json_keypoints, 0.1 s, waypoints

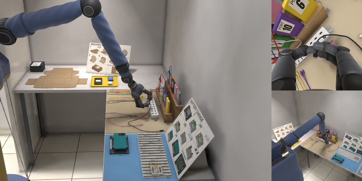R 127 -1130 94, 14 -57 -81, -67 55 -50, 0, tips 0 -12 159, 15 -1 158, -15 13 160. Base. Camera -1654 -1013 1012, 91 -1 -42, 0 -100 3
{"arm": {"points": [110.0, -1060.7, 190.7, 133.3, -1135.0, 99.0, 120.0, -1124.1, 88.9], "thumb": [0.0, -12.4, 158.9], "index": [15.2, -1.1, 157.6], "middle": [-15.2, 13.2, 160.0]}, "base": [0.0, 0.0, 0.000]}

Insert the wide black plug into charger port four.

{"arm": {"points": [147.7, -1038.2, 175.4, 176.9, -1128.8, 101.7, 159.4, -1125.0, 92.7], "thumb": [0.0, -5.9, 154.5], "index": [15.2, -2.1, 156.9], "middle": [-15.2, 7.7, 157.6]}}
